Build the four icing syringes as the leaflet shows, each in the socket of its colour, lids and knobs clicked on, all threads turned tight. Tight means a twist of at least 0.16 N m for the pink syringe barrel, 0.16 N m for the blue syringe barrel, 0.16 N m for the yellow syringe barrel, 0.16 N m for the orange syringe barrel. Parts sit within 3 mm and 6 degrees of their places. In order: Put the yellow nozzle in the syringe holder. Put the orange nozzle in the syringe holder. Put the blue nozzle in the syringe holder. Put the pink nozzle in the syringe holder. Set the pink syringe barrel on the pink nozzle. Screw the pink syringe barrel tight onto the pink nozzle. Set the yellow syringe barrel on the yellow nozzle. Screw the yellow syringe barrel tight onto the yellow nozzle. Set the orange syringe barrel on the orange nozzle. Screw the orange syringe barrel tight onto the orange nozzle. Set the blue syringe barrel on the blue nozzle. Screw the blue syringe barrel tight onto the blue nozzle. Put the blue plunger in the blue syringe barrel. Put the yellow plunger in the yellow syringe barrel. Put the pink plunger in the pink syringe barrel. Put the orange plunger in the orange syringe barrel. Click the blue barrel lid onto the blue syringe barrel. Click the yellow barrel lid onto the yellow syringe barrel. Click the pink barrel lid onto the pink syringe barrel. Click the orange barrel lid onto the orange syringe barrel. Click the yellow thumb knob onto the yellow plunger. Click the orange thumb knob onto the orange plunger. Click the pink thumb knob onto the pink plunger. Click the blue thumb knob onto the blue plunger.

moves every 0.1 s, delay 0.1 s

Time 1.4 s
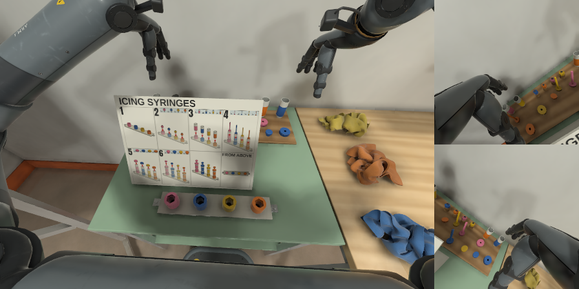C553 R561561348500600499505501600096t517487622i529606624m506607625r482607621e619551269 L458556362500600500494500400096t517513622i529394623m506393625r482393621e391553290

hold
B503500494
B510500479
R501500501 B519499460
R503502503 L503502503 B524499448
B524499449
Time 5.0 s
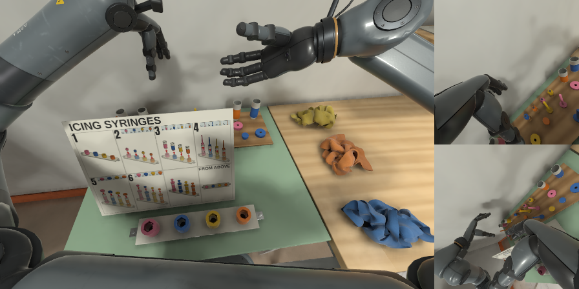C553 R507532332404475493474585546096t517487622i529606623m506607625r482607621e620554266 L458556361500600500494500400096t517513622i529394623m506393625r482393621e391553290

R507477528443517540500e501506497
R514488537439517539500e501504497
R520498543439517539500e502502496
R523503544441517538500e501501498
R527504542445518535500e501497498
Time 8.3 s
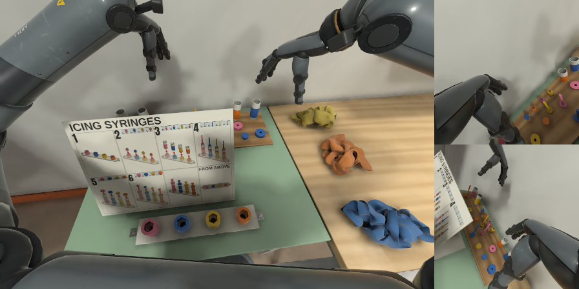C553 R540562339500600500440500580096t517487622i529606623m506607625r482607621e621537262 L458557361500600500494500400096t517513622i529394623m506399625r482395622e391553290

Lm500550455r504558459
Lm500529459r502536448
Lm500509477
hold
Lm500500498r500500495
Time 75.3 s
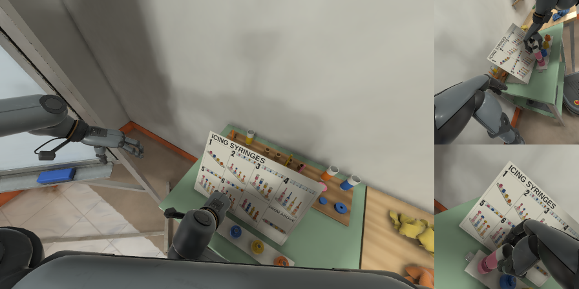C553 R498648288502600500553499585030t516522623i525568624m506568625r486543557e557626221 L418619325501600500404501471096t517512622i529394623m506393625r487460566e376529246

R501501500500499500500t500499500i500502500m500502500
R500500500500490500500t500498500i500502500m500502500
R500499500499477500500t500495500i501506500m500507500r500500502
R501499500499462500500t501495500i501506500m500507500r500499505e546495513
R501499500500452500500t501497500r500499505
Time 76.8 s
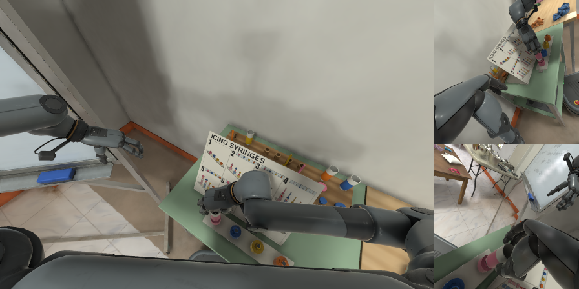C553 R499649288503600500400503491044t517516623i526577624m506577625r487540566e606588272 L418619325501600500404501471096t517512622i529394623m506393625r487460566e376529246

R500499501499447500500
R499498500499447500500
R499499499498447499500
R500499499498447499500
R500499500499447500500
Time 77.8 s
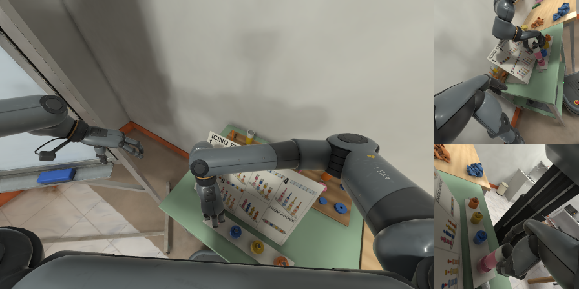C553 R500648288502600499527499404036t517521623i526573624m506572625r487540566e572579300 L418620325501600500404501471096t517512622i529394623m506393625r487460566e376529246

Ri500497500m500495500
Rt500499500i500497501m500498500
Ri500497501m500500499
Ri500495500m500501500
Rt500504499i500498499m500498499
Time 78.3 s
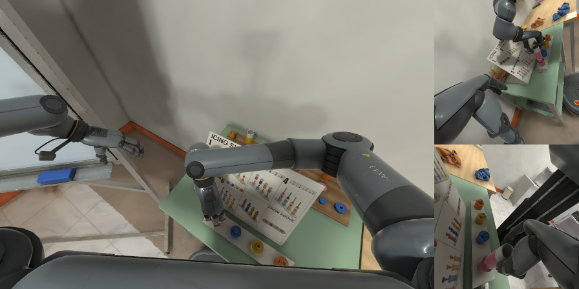C553 R499648288502600499528498404032t517520624i525569625m506569624r487540566e571579300 L418619325501600500404501471096t517512622i529394623m506393625r487460566e376529246

Rt501512498i500496499m500494499r500500498
Rt501518496i499493498m500492497r500500497
Rt501515497m500493498r500500497
Rt501513497r500500497
R500500500500503500500r500500497
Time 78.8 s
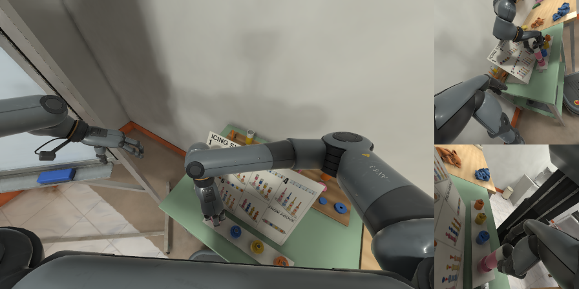C553 R499648288502600499528498404029t516523623i525568625m506567624r487540563e571580300 L418619325501600500404501471096t517512622i529394623m506393625r487460566e376529246

R500500500500514500500r500500497
R501500500501526500500
R501500499501539500500r500501497
R500500500500549500500t502515497
R500500500500552501500t503517496i499491498m500492497r500501498e544502476
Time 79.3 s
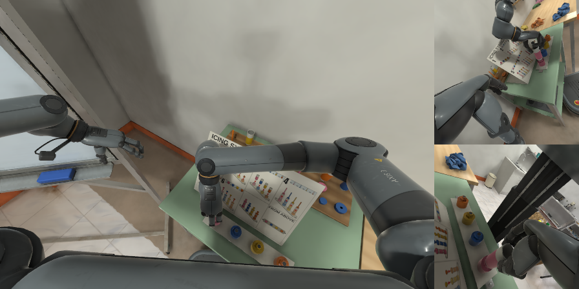C553 R499649288503600499482500402029t516523623i525568625m506567624r487541559e585582294 L418620325501600500404501471096t517512622i529394623m506393625r487460566e376529246

R501500500501553501500t503519496m500491497r500501498
R501500500501553500500
R500500500501553500500r500501499
R500501500501552501500i499490497
R500501499501552501500e522527450
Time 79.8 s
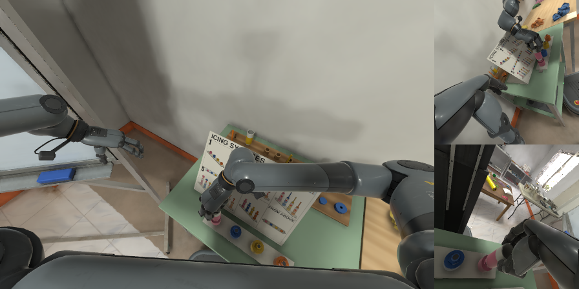C553 R499649288503600499408503462028t516523623i525568625m506567624r486542556e605585277 L418619325501600500404501471096t517512622i529394623m506393625r487460566e376529246

R500500499501553501500
R500500499501553501500
R499500500502553500500
R499500500502553499500
R499500500501553500500
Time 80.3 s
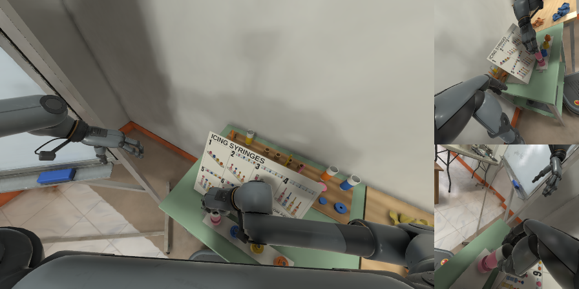C553 R499649288502600498423503564028t516523624i525568624m506567624r486543556e601608246 L418619325501600500404501471096t517512622i529394623m506393625r487460566e376529247

R499500500501553500500e454539456
R500500500501554499500
R500500500501554499500
R499500500501553499500e437520476
R499500500501550498500
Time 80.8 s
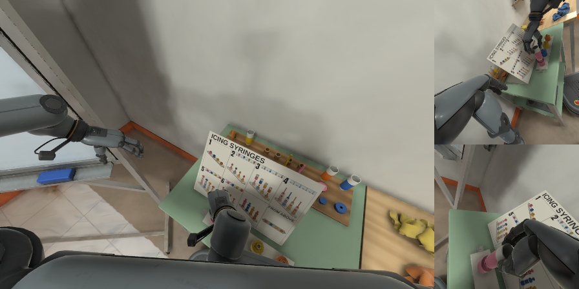C553 R498649288501600498503502600028t516523624i525568624m506567624r486543556e573624226 L418619325501600500404501471096t517512622i529394623m506393625r487460566e376529246

R499500500501540498500
R500499500500528499500t502513497i500494499m500494498
R500499500500514499500t500503500i500499500m500499500
Rt500499500i500501500m500501500
R500500500500501500500t500499500i500501500m500501500
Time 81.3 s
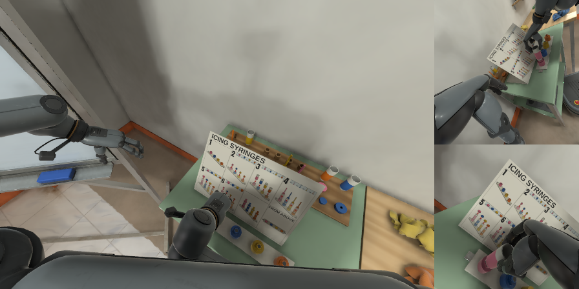C553 R498649288502600499553500585030t516522624i525568625m506568625r486543556e557626222 L418619325501600500404501471096t517512622i529394623m506393625r487460566e376529246

R500500499500497500500t500499500i500502500m500502500
R500500499500486500500t500498500i500502500m500502500e519500506
R500500500500474500500t501494500i501507500m500507500r500499502
R501500500500461500500t501495500m500507500r500499505
R501500500499451500500t501497500r500499505e559487519
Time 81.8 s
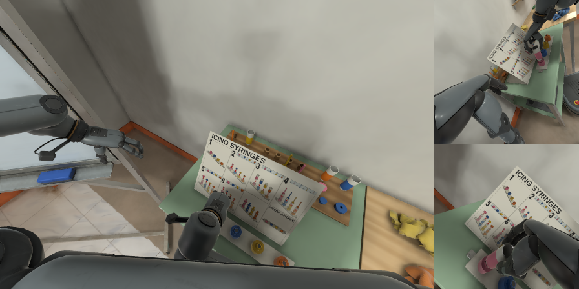C553 R498649288502600499528500596040t516517624i526574625m506574625r487542558e570625226 L418619325501600500404501471096t517512622i529394623m506393625r487460566e376529246

R501500500499448500500r500499506
R501500500500448501500r500499505e559474529
R500499500499447501500r500499504
R500499500499447501500t500501500
R500499500499448501500r500500501
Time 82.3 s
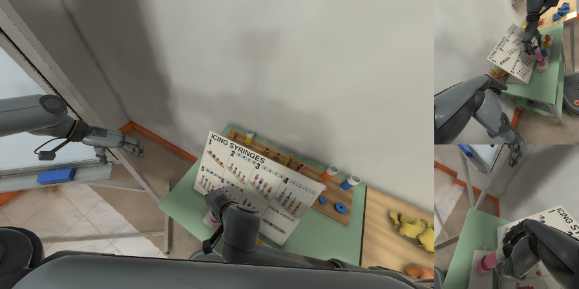C553 R498649288503600499436503576045t517516624i526577625m506577625r487540566e599610244 L418619325501600500404501471096t517512622i529394623m506393625r487460566e376529246

R500499500499448501500r500500501
R500499500499448501500
R500500501499448501500
R501500501499448500500
R501499501498448500500e480465553
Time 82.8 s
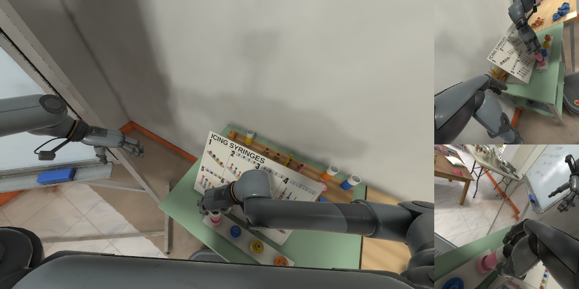C553 R499650288503600501402503479044t517517624i526577625m506577625r487540567e606586274 L418619325501600500404501471096t517512622i529394623m506393625r487460566e376529246

R499498500498448500500
R499498499498447500500
R499499499499447499500
R499499500499447499500
R500499500499447499500
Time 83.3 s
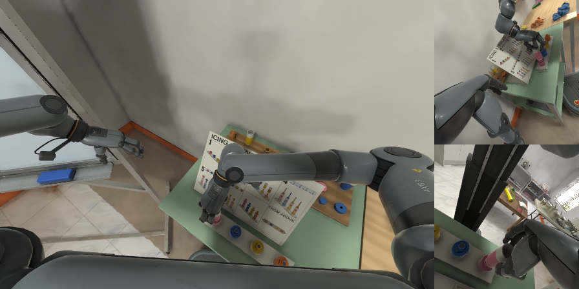C553 R499649288502600500454501411044t517517624i526577625m506577625r487540567e587579294 L418619325501600500404501471096t517512622i529394623m506393625r487460566e376529246

R500499500499450500500t500504500i500496500m500496500
R500500500499459499500t500505500i499495500m500495500
R500500499499471499500t500505500i499495500m500495500
R500500499500486499500t500505500i499494500m500495500
R500500500500496499500t500504500i499494500m500495500
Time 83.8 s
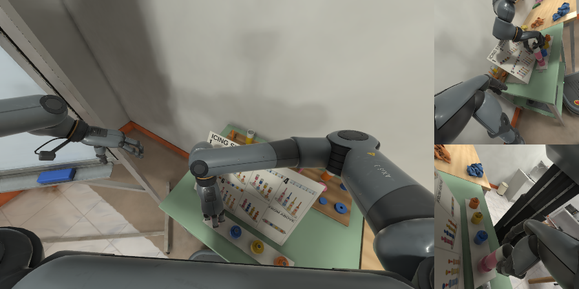C553 R500649288502600499526498403034t517521624i526571625m506572625r487540567e572578301 L418619325501600500404501471096t517512622i529394623m506393625r487460566e376529246

Rt499500500i500497500m500495500
Rt500502500m500499500
Rt501510498i500495499m500497499r500500499
Rt502518496i499492498m500494498r500500497
Rt502522494i499489497m500491496
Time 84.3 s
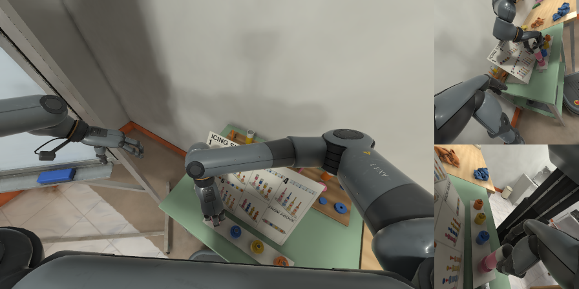C553 R500649288503600499527498404029t517523624i525569625m506568625r487540566e571578301 L418619325501600500404501471096t517512622i529394623m506393625r487460566e376529246

Rr500500497
Ri499488497m500490497r500500497
Rm500490497r500500497
Rr500500497
R500500499500507501500
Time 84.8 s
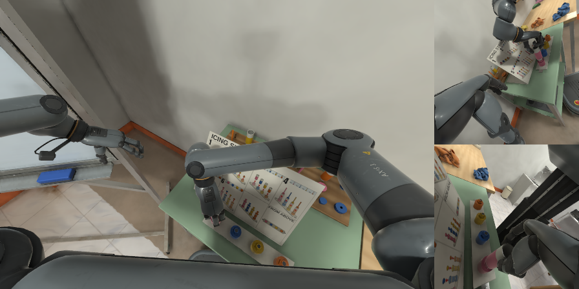C553 R500649288503600499527498404028t517524624i525568625m506568625r487540561e571578301 L418619325501600500404501471096t517512622i529394623m506393625r487460566e376529246

R500500499500518500500r500501497
R501500500501532500500
R501500500501544500500e538502484
R501500500500551500500r500501499
R500500500500552501500
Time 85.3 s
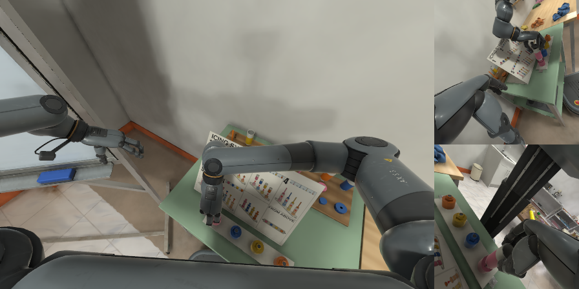C553 R499649288503600499463500407028t516524624i525568625m506568625r487541558e587580294 L418620325501600500404501471096t517512622i529394623m506393625r487460566e376529246

R500500500501552501500
R500500500501553501500
R500500500501553501500
R500500500501553501500
R500500500501552501500
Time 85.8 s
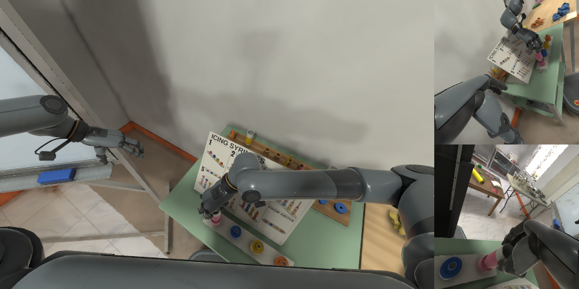C553 R499650288503600499402502480028t516524624i525568625m506568625r487542557e606585275 L418620325501600500404501471096t517512622i529394623m506393625r487460566e376529247

R500500499501552500500
R499500499501553500500
R499500500501553500500
R500500501502553500500t504521495r500501499
R500500501502553499500
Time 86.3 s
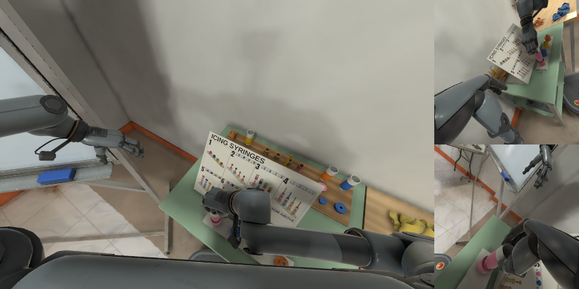C553 R499650288502600498436502577028t517524624i525568625m506568625r486543557e601609246 L418620325501600500404501471096t517512622i529394623m506393625r487460566e376529247

R500500500501553499500e451540460
R500500500501553499500
R500500500501553499500e440527473
R499500500501553499500
R499500500501547499500e435512471
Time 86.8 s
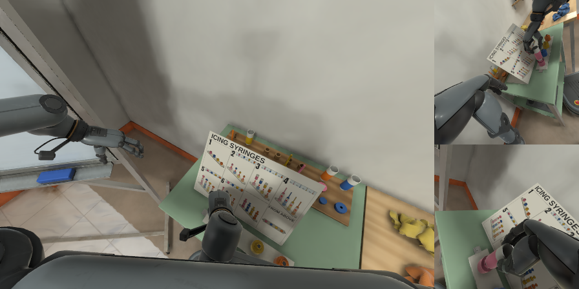C553 R498649288501600499520501598028t517524624i525568625m506568625r486543556e572625228 L418619325501600500404501471096t517512622i529394623m506393625r487460566e376529246

R500500499501537499500t503520495m500491497
R500500499500523499500t501510498i500495499m500496499
Rt500499500i500501500m500500501
Rm500501500
R501500500500500499500t500499500i500502500m500502500
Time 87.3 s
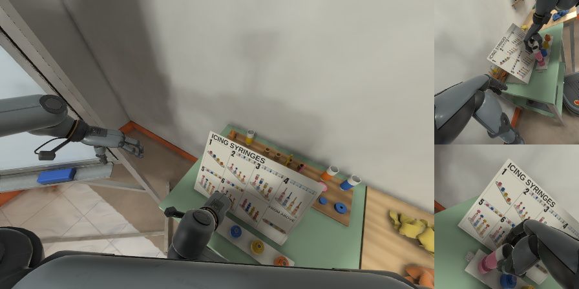C553 R498649288502600499554500584031t517522624i526569625m506569625r486543556e557626221 L418619325501600500404501471096t517512622i529394623m506393625r487460566e376529246

R500500500500493499500t500499500i500502500m500502499
R499500500500482500500t500497500i500503500m500503500
R500500500500468500500t500493500i501507500m500507500r500498504
R501500500499456500500t500495500m500506500r500497506
R502500500499450501500t500498500r500498508e561485519
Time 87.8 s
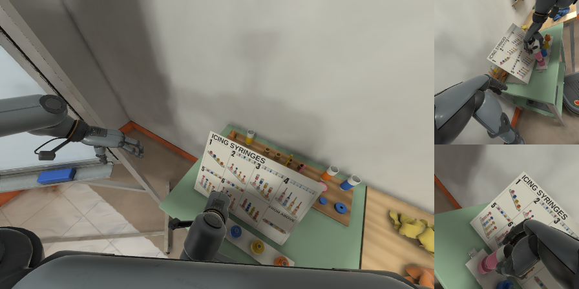C553 R498649288503600499512501599044t517516624i526576625m506576625r487541560e572625225 L418619325501600500404501471096t517512622i529394623m506393625r487460566e376529247

R501499500500448501500i500501500
R500499500500448500500r500500504
R500500500499448500500e552468539
R500499500499448501500
R500499500499448501500
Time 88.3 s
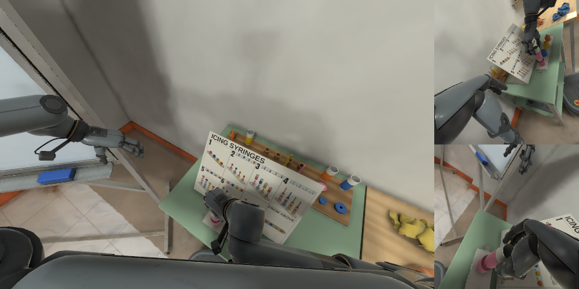C553 R499650288503600500424503565045t517516624i526577625m506577625r487540566e600610244 L418619325501600500404501471096t517512622i529394623m506393625r487460566e376529247

R501499500499448501500
R501499500498448501500
R500499501498449500500
R500499501499449500500e489463555
R500499501499448500500
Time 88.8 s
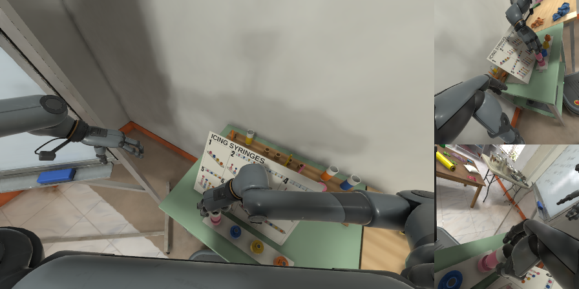C553 R499650288503600500404503474045t517516624i526577625m506577625r487540566e605586274 L418619325501600500404501471096t517512622i529394623m506393625r487460566e376529246

R500499500498448500500
R500499499498448500500
R499499499498447500500
R499499500499447499500
R499499500499448499500t500501500i500498500m500499500
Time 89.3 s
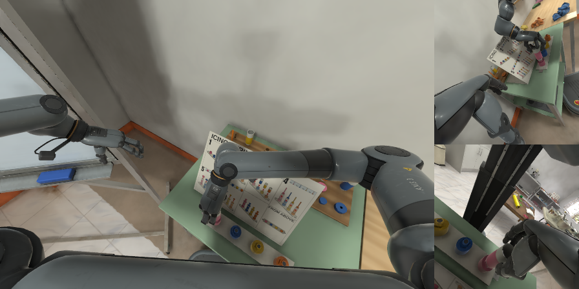C553 R500649288502600500478500403045t517516624i526577625m506577625r487540566e586580294 L418619325501600500404501471096t517512622i529394623m506393625r487460566e376529246

R500499500499454499500t500506500i499494500m500495500
R500499500499464499500i499494500m500495500
R500499499500478500500t500506500i499493500m500494500
R500500499500490500500t500505500i499493500m500494500
Rt500502500i499493500m500494500
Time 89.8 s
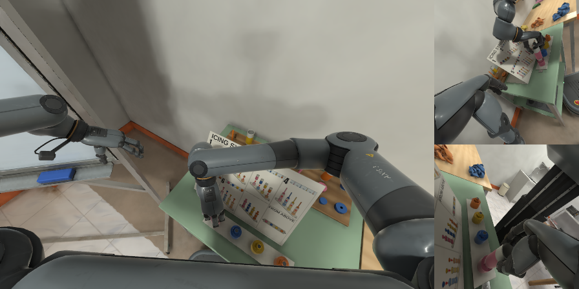C553 R499649288502600499524499403031t517522624i525569626m506569625r487540566e573579300 L418619325501600500404501471096t517512622i529394623m506393625r487460566e376529246

Rt500500499i500499499m500494499
Rt501508498i500495498m500498499
R500500500t502517496i499493498m500497498r500500498
Rt502522495i499490498m500495497r500500497
Rt502520496m500493498r500500497
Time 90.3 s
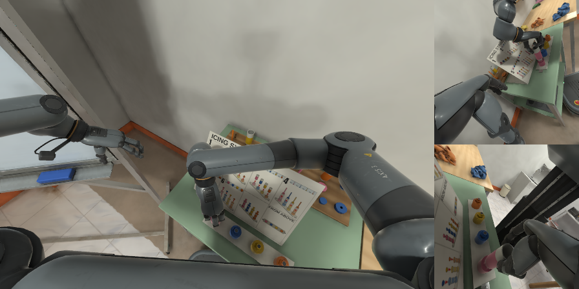C553 R500649288502600499524498403029t517524623i525568625m506568624r487540565e573579300 L418619325501600500404501471096t517512622i529394623m506393625r487460566e376529246

Ri499489497m500492497r500500497
Ri499488497r500500497
Rt502519495r500500497
R500500500500501500500r500500497
R500500500500510500500t502520495i499488497m500491497
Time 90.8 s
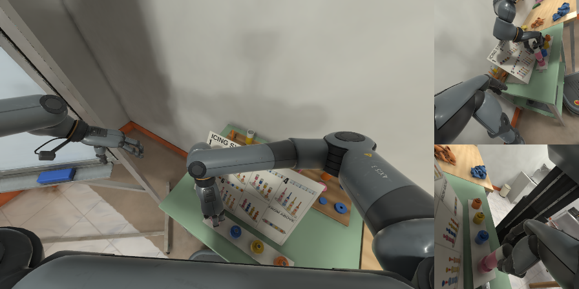C553 R500649288502600499523499403028t517524624i525568625m506568624r487540560e573579300 L418619325501600500404501471096t517512622i529394623m506393625r487460566e376529246

R500500500500521500500r500501498
R500500500500534500500r500501498
R501500500501545500500
R501500500501551500500
R500500500500552501500r500502499e543501473
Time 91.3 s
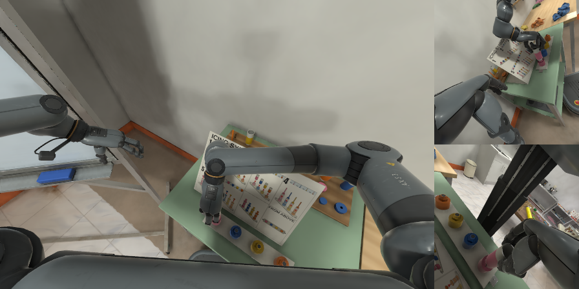C553 R499649288503600499448501415028t516524624i525568625m506568624r487541557e588582292 L418619325501600500404501471096t517512622i529394623m506393625r487460566e376529246

R500500500501552501500
R500500500501552500500
R500500499501552501500
R500500499501552501500e525524452
R500500499501551501500
